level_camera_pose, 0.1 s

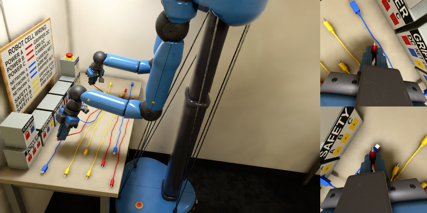R -307 807 1292, -28 91 29, 72 0 69, 12. L -331 807 800, -30 91 -28, -69 0 73, 12. Base. Camera 1711, 9 58 81, 99 -15 0
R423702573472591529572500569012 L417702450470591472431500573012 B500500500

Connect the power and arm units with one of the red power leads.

R422702564468591525561500579000 L416702446466591477443500582000
